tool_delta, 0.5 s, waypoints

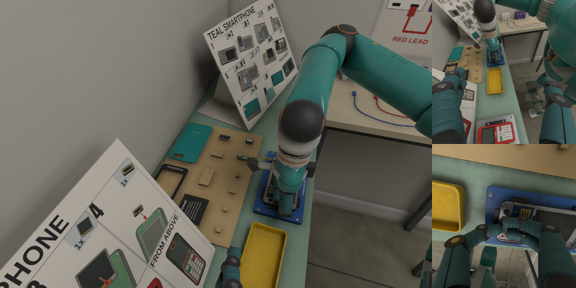R 139 518 357, 1 100 1, 12 -1 99, 1, tips 0 -10 130, 12 6 130, -12 10 131. L 74 319 96, 37 51 78, 87 11 -48, 126, tips 0 75 145, 12 -74 147, -12 -74 147. Camera 536, -1 68 73, 100 2 0

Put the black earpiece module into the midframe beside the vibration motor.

R500500500500500500511t500495500i500508501m500506500 L500500500
